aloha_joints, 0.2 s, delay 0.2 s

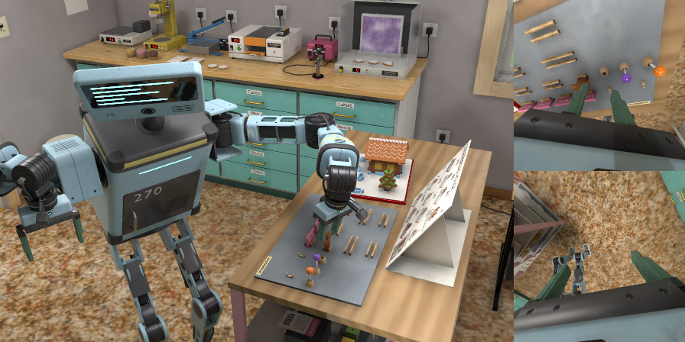R joints 33 115 16 127 123 -92 40, 329 -375 261, 0 0 -100, 0 -100 0, 110. L joints 123 46 -95 82 -78 100 38, 537 319 118, -22 0 -98, 5 -100 -1, 43. Torso joints 404. Base. Camera 1457 -499 1012, -74 47 -49, 56 83 -4
[2.149, 0.808, -1.664, 1.424, -1.364, 1.747, 0.670, 0.39, 0.582, 2.000, 0.272, 2.220, 2.142, -1.601, 0.693, 1.00, 0.404, 0.000, 0.000, 0.000]

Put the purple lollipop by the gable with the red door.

[2.112, 0.662, -1.655, 1.312, -1.356, 1.740, 0.681, 0.39, 0.583, 1.999, 0.272, 2.221, 2.143, -1.601, 0.694, 1.00, 0.404, 0.000, 0.000, 0.000]
